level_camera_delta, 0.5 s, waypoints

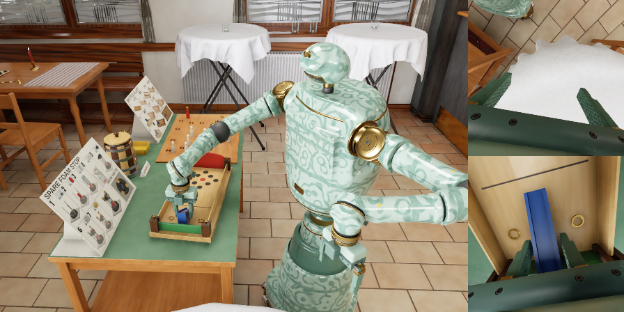R -208 876 1058, 0 100 1, 99 0 -15, 46. L 264 743 651, 0 100 0, 45 0 -89, 110. Base. Camera 942, -1 51 86, 100 2 0

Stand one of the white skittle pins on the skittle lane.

R501476500499501501500 L500500500 B500500500
